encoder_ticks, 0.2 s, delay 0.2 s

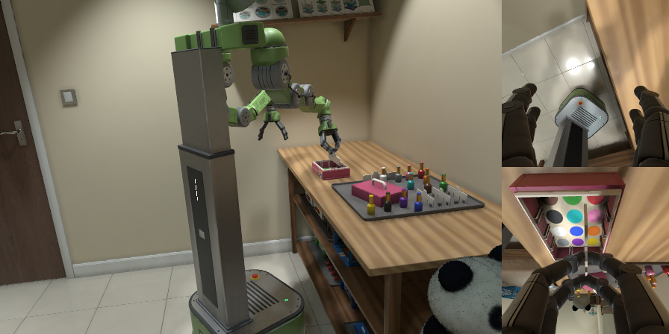R joints -29 55 17 9 34 -143 108, 549 -38 117, -25 -54 -80, 90 -43 0, 0, tips 19 -5 146, 18 8 147, -18 5 146, -18 -6 146. L joints 20 -15 77 51 118 150 -134, 474 343 146, 0 0 -100, 62 -79 0, 126, tips 18 74 147, 18 -74 147, -18 -74 147, -18 74 147. Torso joints 682. Base. Camera -772 -1343 581, 52 81 -27, 83 -56 -8
1718,2678,2236,2152,2438,423,3282,0,19,-5,146,18,8,147,-18,5,146,-18,-6,146,2279,1878,2929,2630,3394,3754,526,126,18,74,147,18,-74,147,-18,-74,147,-18,74,147,682,0,0,2048

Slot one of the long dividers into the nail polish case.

1747,2614,2297,2168,2464,391,3305,0,18,6,141,17,-9,138,-18,-10,139,-18,9,139,2279,1879,2911,2642,3405,3741,537,126,18,74,147,18,-74,147,-18,-74,147,-18,74,147,688,0,0,2073
